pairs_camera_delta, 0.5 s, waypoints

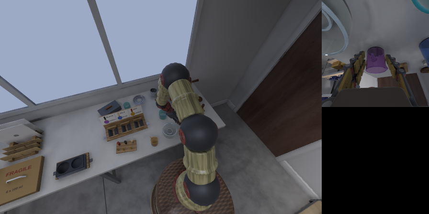R 174 108 1075, 61 50 61, 5 -80 60, 57. Base. Camera 1807, 0 -60 -80

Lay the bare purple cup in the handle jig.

position x=+0 y=-3 z=-4 grip=-9 | base forward=+0 left=+0 turn_left=+0.0
